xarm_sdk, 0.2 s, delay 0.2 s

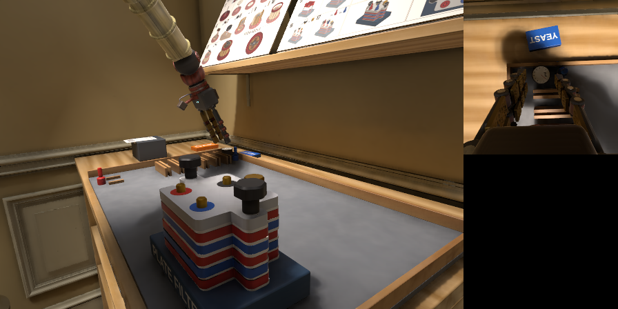R 700 612 89, 40 6 -92, 16 -99 1, 50. Camera 350 -313 252, 38 90 -23, 92 -39 -4
arm.set_servo_cartesian([700.3, 611.8, 89.1, 179.6, -23.5, 9.3])
arm.set_gripper_position(322)

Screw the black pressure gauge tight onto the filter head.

arm.set_servo_cartesian([700.7, 610.0, 78.6, 179.9, -28.9, 9.2])
